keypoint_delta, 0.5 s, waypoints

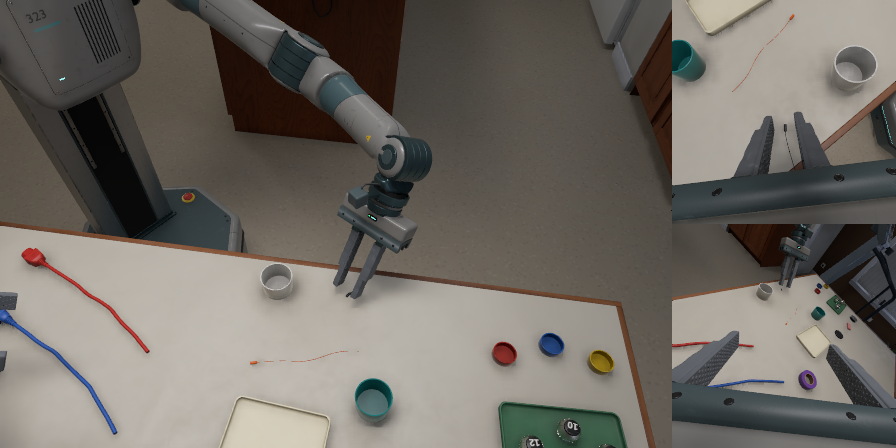R -446 599 300, 85 48 22, 43 -38 -82, 128. L 26 774 476, -33 86 -39, -77 0 64, 30. Camera 812, 0 78 63, 100 0 0

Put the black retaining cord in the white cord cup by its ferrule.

R500500501 L499502500501500500501500501
